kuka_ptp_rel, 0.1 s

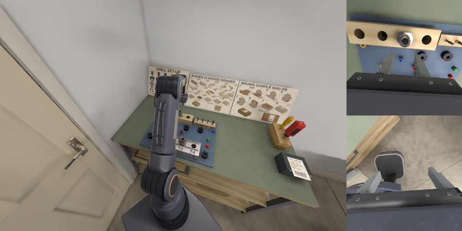R joints 9 4 14 94 -21 85 8, 391 -278 1197, 0 0 -100, 0 -100 0, 110. L joints 28 36 -19 63 -4 69 -6, 452 576 1020, -1 0 -100, 57 -82 0, 46. Torso joints 581. Base. Head 54 45. Camera 21 67 1597, 42 57 -71, 80 -59 0

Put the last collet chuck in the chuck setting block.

R: PTP_REL {A1 0.02, A2 -0.06, A3 -0.01, A4 0.04, A5 0.02, A6 -0.01, A7 -0.04}
L: PTP_REL {A1 0.50, A2 1.20, A3 0.12, A4 -0.97, A5 0.27, A6 -0.30, A7 -0.17}
